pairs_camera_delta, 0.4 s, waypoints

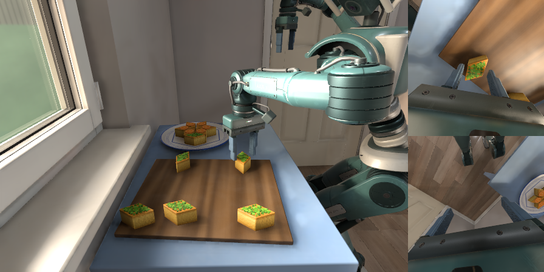R 342 -370 1051, 5 92 40, -64 33 -69, 110. L 115 50 729, 4 92 40, -90 21 -38, 54. Base. Camera 1163, -5 -92 -40

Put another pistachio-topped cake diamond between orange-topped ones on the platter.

R: position x=+0 y=+0 z=+0 | L: position x=+1 y=+16 z=+7 rotation rx=-0.2 ry=-0.8 rz=-0.1 grip=-7
